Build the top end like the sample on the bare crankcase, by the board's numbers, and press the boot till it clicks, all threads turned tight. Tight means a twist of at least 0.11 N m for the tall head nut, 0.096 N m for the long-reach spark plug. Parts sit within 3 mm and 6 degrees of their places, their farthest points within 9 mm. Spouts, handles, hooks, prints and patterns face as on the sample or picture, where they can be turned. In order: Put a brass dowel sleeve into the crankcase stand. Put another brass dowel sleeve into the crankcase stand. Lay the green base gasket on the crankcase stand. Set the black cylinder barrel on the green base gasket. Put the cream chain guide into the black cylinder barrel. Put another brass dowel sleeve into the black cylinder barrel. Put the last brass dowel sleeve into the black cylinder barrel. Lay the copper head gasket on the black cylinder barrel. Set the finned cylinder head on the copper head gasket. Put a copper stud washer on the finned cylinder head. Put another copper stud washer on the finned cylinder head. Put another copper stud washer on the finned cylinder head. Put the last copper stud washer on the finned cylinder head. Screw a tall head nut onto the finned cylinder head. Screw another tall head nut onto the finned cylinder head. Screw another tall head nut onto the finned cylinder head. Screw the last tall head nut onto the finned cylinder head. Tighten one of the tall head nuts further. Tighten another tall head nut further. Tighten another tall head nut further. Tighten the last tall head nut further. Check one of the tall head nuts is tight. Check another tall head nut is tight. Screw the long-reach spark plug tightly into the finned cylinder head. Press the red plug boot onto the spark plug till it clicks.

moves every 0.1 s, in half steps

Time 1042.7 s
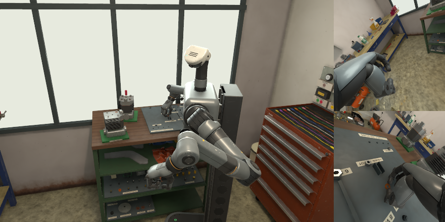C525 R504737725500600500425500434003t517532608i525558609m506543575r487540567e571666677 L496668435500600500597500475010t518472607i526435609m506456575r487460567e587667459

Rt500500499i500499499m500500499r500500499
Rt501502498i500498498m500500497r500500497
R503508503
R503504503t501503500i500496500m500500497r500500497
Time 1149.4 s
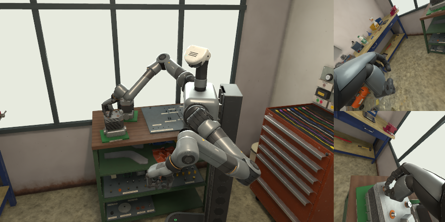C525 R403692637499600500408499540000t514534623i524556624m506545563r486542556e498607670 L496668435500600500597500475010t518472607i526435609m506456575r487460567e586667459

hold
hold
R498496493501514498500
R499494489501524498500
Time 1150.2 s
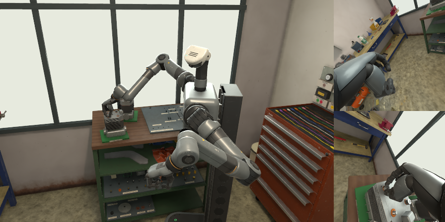C525 R403692637500600501412499547000t516534623i524557624m506545563r486542556e497607669 L496668435500600500597500475010t518472607i526435609m506456575r487460567e586667459

hold
hold
hold
R499498496500502500500t513532485i498470483
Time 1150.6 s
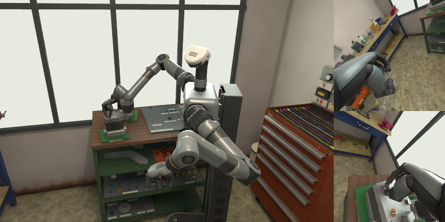C525 R403692638500600501412499547001t517534623i524557624m506545563r486542556e497607669 L496668435500600500597500475010t518472607i526435609m506456575r487460567e586667459

R499498496500512500500
R499498496500522500500
R499498496500524500500
R499498496501522498500
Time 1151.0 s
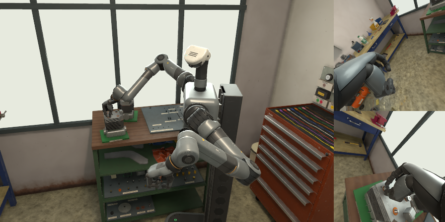C525 R403692637499600501419499559001t516534623i524557624m506545563r486542556e495607668 L496668435500600500597500475010t518472607i526435609m506456575r487460567e586667459

R499498496501514498500
hold
hold
R501500498500500500500
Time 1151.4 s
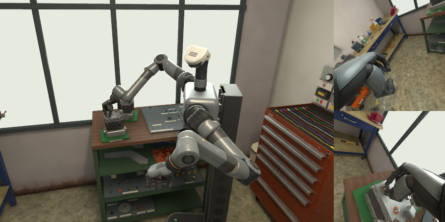C525 R403692637500600501421499561000t516534623i524557624m506545563r486542556e494607667 L496668435500600500597500475010t518472607i526435609m506456575r487460567e586667459

hold
hold
hold
Rt512528488i498474486
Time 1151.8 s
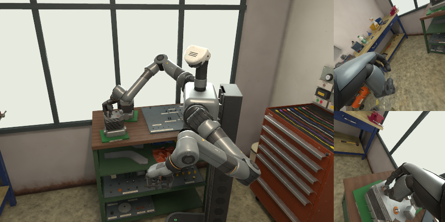C525 R403692637499600501421499561000t516534623i524557624m506545563r486542556e494607667 L496668435500600500597500475010t518472607i526435609m506456575r487460567e586667459

Rt505512497i499489496
R499498497t500499500i500501500
R499498497499504497500t500499500
Rt501499500i500502500
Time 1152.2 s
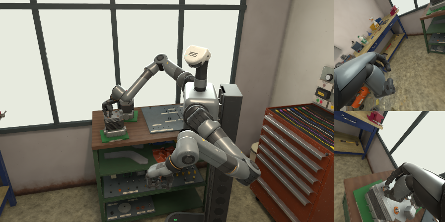C525 R403692637500600500422500562004t515531624i525559625m506545563r486542556e494607667 L496668435500600500597500475010t518472607i526435609m506456575r487460567e586667459

R500500500500502500500t501499500i500502500
Rt501496500i500504500m500500501r500500501
Rt502492500i501508500m500499505r500499505
Ri501506500m500498507
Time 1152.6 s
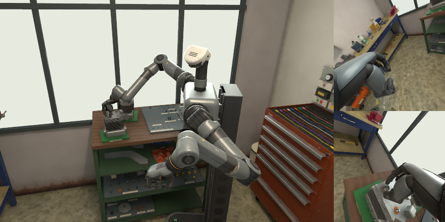C525 R403692637500600500422499562012t516526624i525565625m506544566r487542559e494607667 L496668435500600500597500475010t518472607i526435609m506456575r487460567e586667459

Rt501497500m500499507r500499505
Rm500500506r500499505
Ri500501500m500501505r500499505
hold
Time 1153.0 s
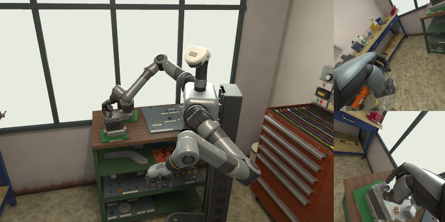C525 R403692637500600501422500562014t517524624i525567625m506543574r487540565e494607667 L496668435500600500597500475010t518472607i526435609m506456575r487460567e586667459

hold
R500498500
R500496500
R500494500
R500488500
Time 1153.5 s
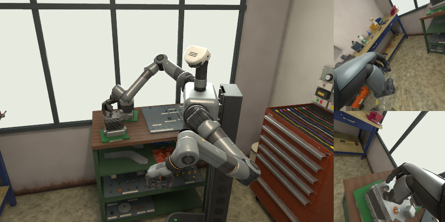C525 R403691637500600501422500562015t517524624i525568625m506544575r487540566e494607667 L496668435500600500597500475010t518472607i526435609m506456575r487460567e586667459

R500484500
R500476500
R500470500
R502470501
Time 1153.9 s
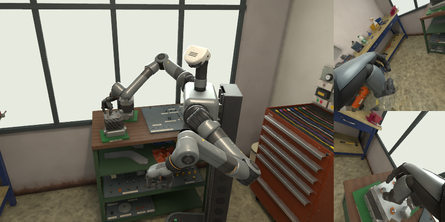C525 R403687637500600500422500562015t517524624i525568625m506544575r487540566e495605668 L496668435500600500597500475010t518472607i526435609m506456575r487460567e586667459

R502474501
R500480500
R498488499
hold
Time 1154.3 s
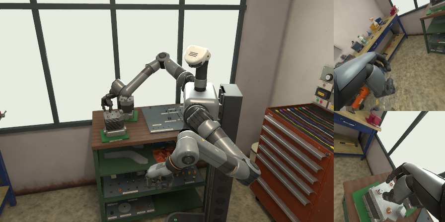C525 R403682637500600500422500562015t517524624i525568625m506544575r487540566e497604668 L496668435500600500597500475010t518472607i526435609m506456575r487460567e586667459

R500500500
hold
hold
hold
hold
R502500501
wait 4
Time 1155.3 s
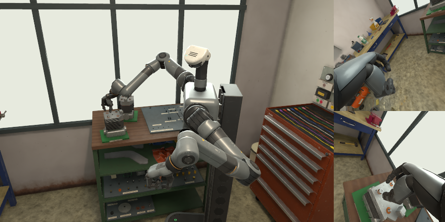C525 R404682637500600500422500562015t517524624i525568625m506544575r487540566e497604668 L496668435500600500597500475010t518472607i526435609m506456575r487460567e586667459

Re501524511
Re505546523
Re505552523
Re504556520
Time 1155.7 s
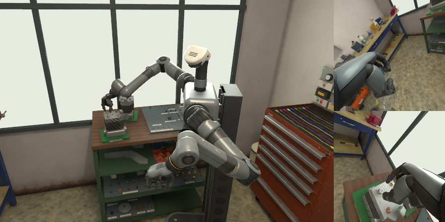C525 R404682637500600500422500562015t517524624i525568625m506544575r487540566e497612672 L496668435500600500597500475010t518472607i526435609m506456575r487460567e586667459

Re504556518
Re502558513
R500498500e504556512
Re502558507
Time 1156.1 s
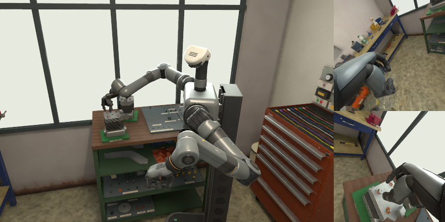C525 R404682637500600500422500562015t517524624i525568625m506544575r487540566e498624675 L496668435500600500597500475010t518472607i526435609m506456575r487460567e586668459

Re501560504
Re500566500
Re503566499
Re502568494
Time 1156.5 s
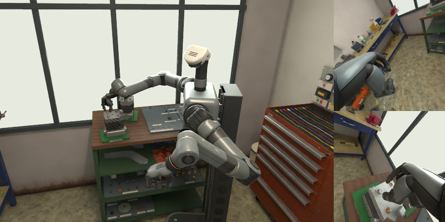C525 R404682637500600500422500562015t517524624i525568625m506544575r487540566e498637675 L496668435500600500597500475010t518472607i526435609m506456575r487460567e586667459

Re498572487
Re496576480
Re498576476
Re498574470
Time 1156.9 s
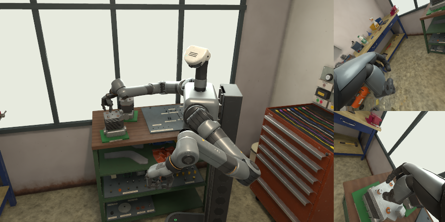C525 R403682637500600500422500562015t517525624i525568625m506544575r487540566e498654672 L496668435500600500597500475010t518472607i526435609m506456575r487460567e586668459

Re498566468
R502500501502502501500
Re499514491
hold
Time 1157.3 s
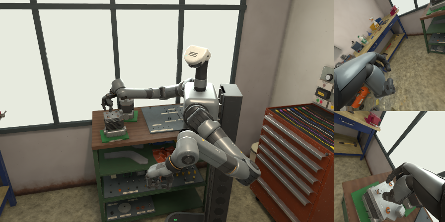C525 R404682637500600501422499562015t517525624i525568625m506544575r487540566e498662667 L496668435500600500597500475010t518472607i526435609m506456575r487460567e586667459

hold
hold
R499484502t500502500i500499500
R503466510t500509498i499492498m500500499r500500499
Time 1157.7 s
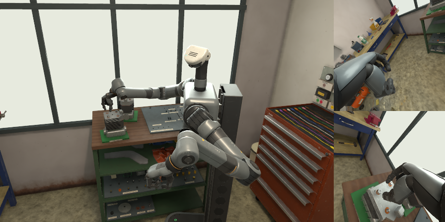C525 R404680638500600501422499563013t517526624i525567625m506544575r487540566e498662667 L496668435500600500597500475010t518472607i526435609m506456575r487460567e586667459

R517452536t500503500i500498500m500499500r500500501
R535450565500502500500t501509498i500492498m500500498r500500498
R549464593500504500500t500497501i500503501m500500501r500500501
R557484611500506500500t500496501
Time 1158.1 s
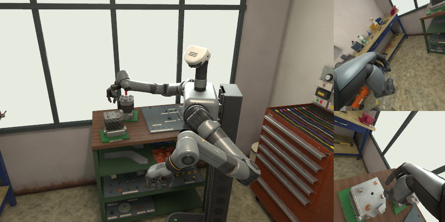C525 R412671653499600501423499564006t517531623i525563624m506544574r487540566e505659674 L496668435500600500597500475010t518472607i526435609m506456575r487460567e586667459

R562500616501506498500
R560510614501506498500e593484544
R558516613
R558518613500504500500
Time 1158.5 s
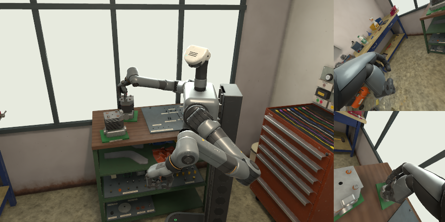C525 R424674678500600501426499567012t517527624i525566625m506544575r487540567e525656683 L496668435500600500597500475010t518472607i526435609m506456575r487460567e586667459

R558522613500506500500
R558526613501508498500
R558528613501506498500
R558530613500506500500
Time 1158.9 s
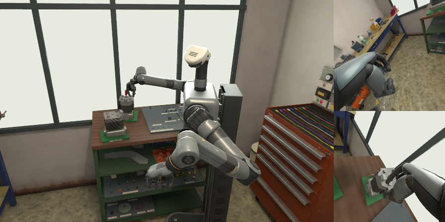C525 R437679703500600500429500570012t517527624i525566625m506544575r487540567e541656686 L496668435500600500597500475010t518472607i526435609m506456575r487460567e586667459

R557532611500506500500
R559534611503506499500
R557536611503506499500
R555538610500506500500
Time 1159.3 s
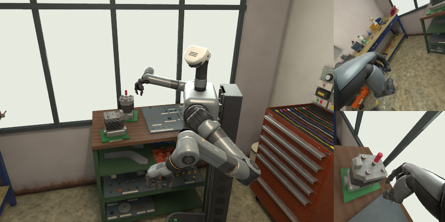C525 R448686724500600500431500573012t517527624i525566625m506544575r487540567e551659684 L496668435500600500597500475010t518472607i526435609m506456575r487460567e586667459

R556542608500506500500e522502497
R555546605501506498500
R555550604503506499500
R552558600502506501500
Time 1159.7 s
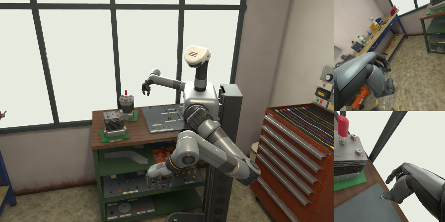C525 R461697750500600500435500576012t517527624i525566625m506544575r487540567e554660684 L496668435500600500597500475010t518472607i526435609m506456575r487460567e586667459

R547574590
R538586574500504500500
R523594544
R506590515
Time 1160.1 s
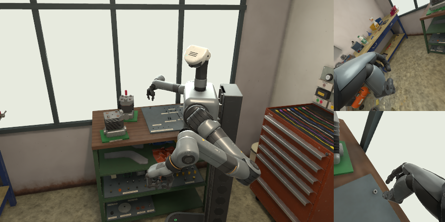C525 R468716763500600499437501577012t517527624i525566625m506544575r487540567e550664683 L496668435500600500597500475010t518472607i526435609m506456575r487460567e586667459

R498568499
R499538497
R501518498
R500510500
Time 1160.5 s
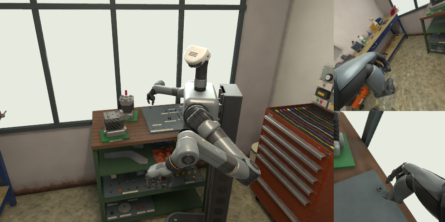C525 R468724763500600500437500578012t517527624i525566625m506544575r487540567e547668681 L496668435500600500597500475010t518472607i526435609m506456575r487460567e586667459

hold
hold
hold
hold
R495512496500496500500
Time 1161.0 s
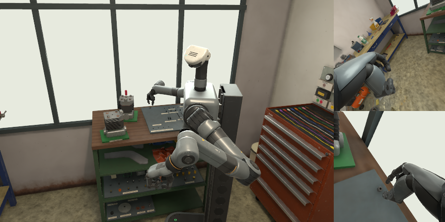C525 R468724763500600500437500578012t517527624i525566625m506544575r487540567e547668681 L496668435500600500597500475010t518472607i526435609m506456575r487460567e586667459

R491524495500492500500
R492530497500492500500
R496528499500494500500
R496522499
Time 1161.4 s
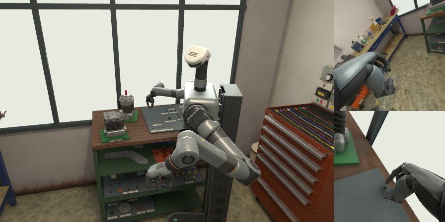C525 R467730763500600500433500574012t517527624i525566625m506544575r487540567e545670680 L496668435500600500597500475010t518472607i526435609m506456575r487460567e586667459

R498514499
hold
R502504501
hold
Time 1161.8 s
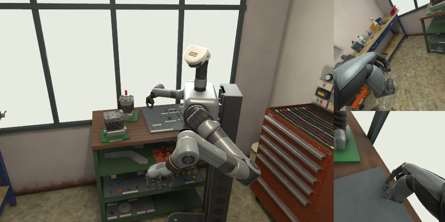C525 R467732763500600500433500574012t517527624i525566625m506544575r487540567e544670680 L496668435500600500597500475010t518472607i526435609m506456575r487460567e586667459

hold
hold
Rt500506500i500496500
hold
Rt500506500i500496500
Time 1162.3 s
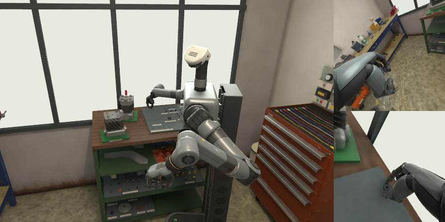C525 R467732763500600500433500574006t517530624i525563625m506544575r487540567e544670680 L496668435500600500597500475010t518472607i526435609m506456575r487460567e586667459

Rt500505500i500496500
Rt500505500i500496500
Rt500501500i500499500
Rt501504498i500496498m500500499r500500499
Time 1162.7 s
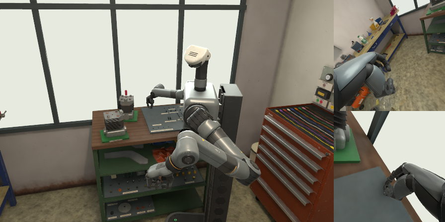C525 R467732763500600500433500574002t517534624i525561625m506544575r487540567e544670680 L496668435500600500597500475010t518472607i526435609m506456575r487460567e586667459

Rt501508497i499492497m500500497r500500497
Rt501511496i499490496
Ri499491497m500500497r500500497
Rt502509497m500500497r500500497
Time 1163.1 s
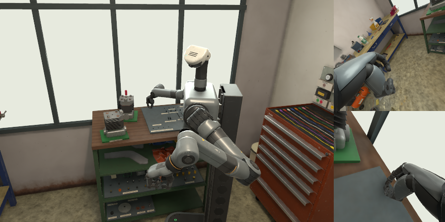C525 R467732763500600500433500574000t516535623i525560624m506544573r487540564e544670680 L496668435500600500597500475010t518472607i526435609m506456575r487460567e586667459

Ri499491497m500500497r500500497
Rm500500497r500500497
hold
Rt503509498m500500497r500500497
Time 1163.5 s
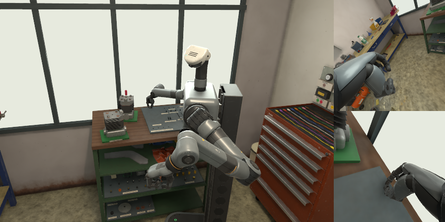C525 R467732763500600500433500574000t515535623i525560624m506544569r487540560e544670680 L496668435500600500597500475010t518472607i526435609m506456575r487460567e586667459

R500498500
R500492500m500500497r500501498
R500486500
R501480498t503509497m500501498r500501499
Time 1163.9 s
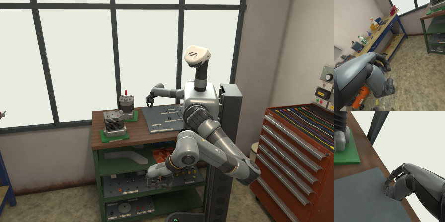C525 R466730762500600500433500574000t516535623i525560624m506544565r487541558e544670680 L496668435500600500597500475010t518472607i526435609m506456575r487460567e586667459

R500470500
R500446500
R500414500m500500499r500501499
R499392497e525456519
